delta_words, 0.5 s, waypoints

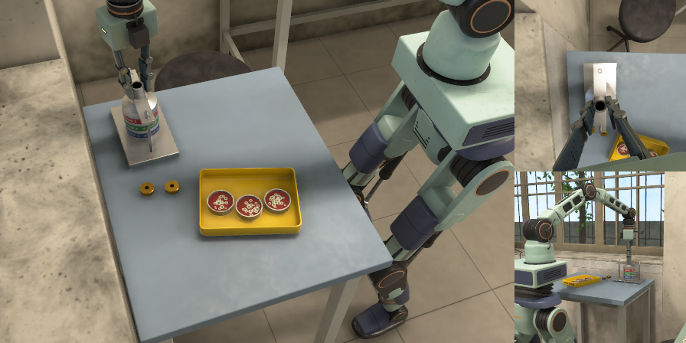R -205 778 849, 0 100 0, 80 0 60, 26. Base. Camera 929, 4 78 63, 100 -5 0

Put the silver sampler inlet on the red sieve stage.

R up 1 tipaway 0 open 18 B501500500
